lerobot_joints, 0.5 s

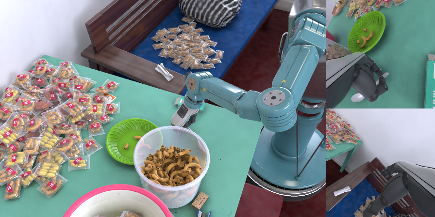R joints 111 8 -77 88 61 -97 75, 567 25 281, 0 0 -100, 100 0 0, 96, tips 15 -12 123, 21 106 124, 4 106 125. L joints 28 86 -37 116 59 -73 90, 395 453 12, -23 -26 -94, -53 -78 35, 0, tips 19 -38 107, 20 -50 107, 7 -45 62. Torso joints 207. Camera 160 1269 1085, 25 -61 -75, -93 -38 1
{"right_j1.pos": 110.9, "right_j2.pos": 7.6, "right_j3.pos": -77.2, "right_j4.pos": 87.8, "right_j5.pos": 61.0, "right_j6.pos": -96.6, "right_j7.pos": 75.2, "right_grip.pos": 100, "right_thumb_x.pos": 15.0, "right_thumb_y.pos": -12.0, "right_thumb_z.pos": 123.1, "right_index_x.pos": 21.2, "right_index_y.pos": 105.6, "right_index_z.pos": 124.3, "right_middle_x.pos": 4.0, "right_middle_y.pos": 106.3, "right_middle_z.pos": 125.3, "left_j1.pos": 27.9, "left_j2.pos": 86.1, "left_j3.pos": -37.3, "left_j4.pos": 116.2, "left_j5.pos": 58.7, "left_j6.pos": -73.5, "left_j7.pos": 90.1, "left_grip.pos": 0, "left_thumb_x.pos": 18.5, "left_thumb_y.pos": -37.6, "left_thumb_z.pos": 107.0, "left_index_x.pos": 19.8, "left_index_y.pos": -50.1, "left_index_z.pos": 106.9, "left_middle_x.pos": 6.9, "left_middle_y.pos": -45.5, "left_middle_z.pos": 62.4, "t1.pos": 207.1}

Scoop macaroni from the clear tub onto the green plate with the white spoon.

{"right_j1.pos": 110.9, "right_j2.pos": 7.6, "right_j3.pos": -77.2, "right_j4.pos": 87.8, "right_j5.pos": 61.0, "right_j6.pos": -96.6, "right_j7.pos": 75.2, "right_grip.pos": 100, "right_thumb_x.pos": 15.0, "right_thumb_y.pos": -12.0, "right_thumb_z.pos": 123.1, "right_index_x.pos": 21.2, "right_index_y.pos": 105.6, "right_index_z.pos": 124.3, "right_middle_x.pos": 4.0, "right_middle_y.pos": 106.3, "right_middle_z.pos": 125.3, "left_j1.pos": 27.9, "left_j2.pos": 86.1, "left_j3.pos": -37.3, "left_j4.pos": 116.2, "left_j5.pos": 58.7, "left_j6.pos": -73.5, "left_j7.pos": 90.1, "left_grip.pos": 7, "left_thumb_x.pos": 18.4, "left_thumb_y.pos": -29.1, "left_thumb_z.pos": 106.4, "left_index_x.pos": 18.1, "left_index_y.pos": -61.9, "left_index_z.pos": 107.1, "left_middle_x.pos": 6.9, "left_middle_y.pos": -43.9, "left_middle_z.pos": 65.4, "t1.pos": 207.1}
